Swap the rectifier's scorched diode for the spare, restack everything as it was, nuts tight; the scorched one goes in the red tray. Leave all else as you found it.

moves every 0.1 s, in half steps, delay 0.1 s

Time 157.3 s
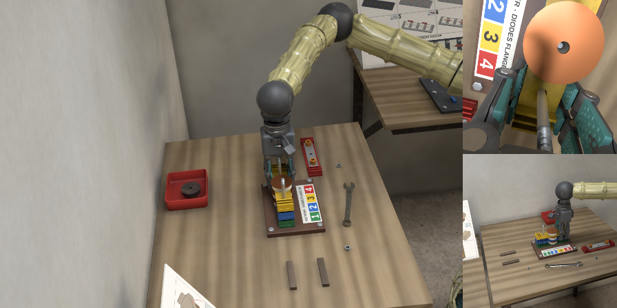C533 R504718549500600497400500497039e555661658

hold
hold
R499490498
R499476498
R502460499
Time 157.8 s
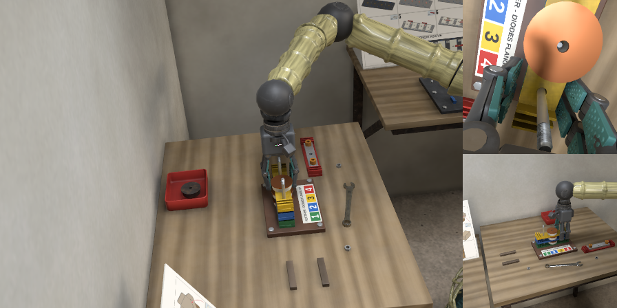C533 R504717548500600497400500496052e556661659

R502446499e505482496
R500438500e504482494
R502438499e504480492
R501438497
R500438500
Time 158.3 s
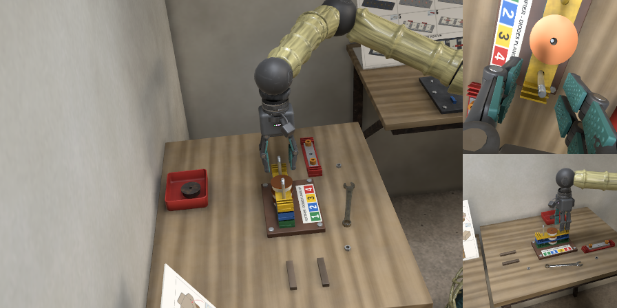C533 R504702548500600497400500496052e557656658

R509444512502500499500
R521458533506500500500
R533478556e527500545
R545504575e534522569
R547530581502500499500e540532579
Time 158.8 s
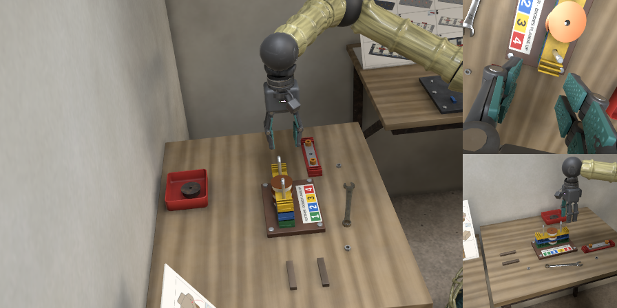C533 R510691557499600499400499496052e562651662

R545552577e541538577
R543566570e540544575
R543570570e541548570
R540566568
R539560565499502498500
